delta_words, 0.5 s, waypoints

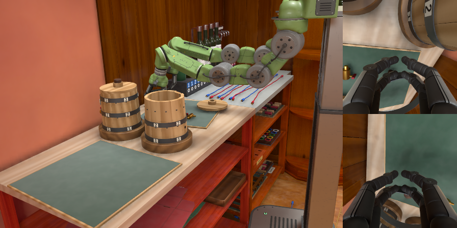R -56 513 1874, -27 96 -3, 94 26 -22, 5, tips 18 -10 147, 18 11 147, -18 11 146, -18 -10 146. L -109 514 1646, -23 96 14, -94 -26 22, 5, tips 19 10 146, 18 -10 147, -18 -11 147, -18 10 147. Base. Camera 643, -2 34 94, 100 5 0

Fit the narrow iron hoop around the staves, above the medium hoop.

R right 12 up 115 near 72 tipnear 5 cw 3 tipleft 1 open 1t500500500i500500501m500500500r500500501 L left 2 up 116 near 60 tipaway 4 cw 6 tipright 1 close 1t500500499i500500499m500501499r500500500 B500500500
